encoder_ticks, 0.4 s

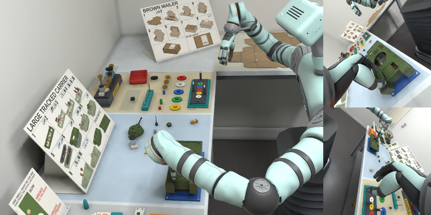R joints 27 70 33 119 154 -130 31, 392 -350 203, 0 0 -100, 53 85 0, 26, tips 12 20 104, 18 59 105, 4 59 106. L joints 71 67 -43 88 142 -94 -29, 551 228 90, 0 -1 -100, 1 100 -1, 15, tips 13 -20 104, 13 -58 105, 5 -37 56. Torso joints 148. Base. Camera 384 1183 919, 17 -84 -52, -99 -14 -9
2353,2843,2426,3405,3798,571,2395,26,12,20,104,18,59,105,4,59,106,2857,2813,1556,3048,3659,981,1713,15,13,-20,104,13,-58,105,5,-37,56,148,0,0,2048

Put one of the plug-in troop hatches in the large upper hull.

2353,2843,2426,3405,3798,571,2395,26,12,20,104,18,59,105,4,59,105,2852,2806,1553,3039,3660,980,1708,0,13,-25,103,13,-52,104,5,-37,56,148,0,0,2048
